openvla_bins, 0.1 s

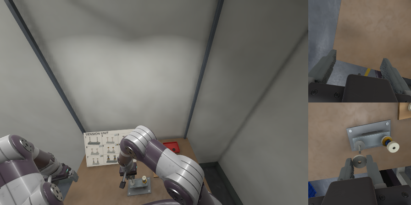R -152 479 665, 0 83 55, 99 -6 8, 29. L -515 462 603, 0 83 56, 97 -13 19, 94. Base. Camera 959, 0 -83 -56

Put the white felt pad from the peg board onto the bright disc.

128 132 130 128 128 128 62 128 128 128 128 128 128 255 128 128 128
